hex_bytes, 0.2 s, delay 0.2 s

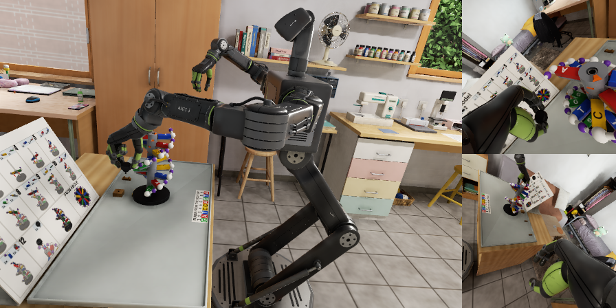R -109 239 1386, 0 100 0, -67 1 -74, 32, tips 15 23 124, 24 70 126, 6 70 125, -10 40 66, -21 39 60. L -260 370 766, 0 100 0, 98 0 -21, 23, tips 15 -28 124, 23 -65 125, 6 -67 125, -10 -42 56, -22 -42 51. Base. Camera 547, 4 37 93, 99 -11 0

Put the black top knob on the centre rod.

800800800800800800AAE80080080080080080080080080080080080080080080091E8B06AA8167F93A7EB3800800800800800800800800800800800800800800800800800800
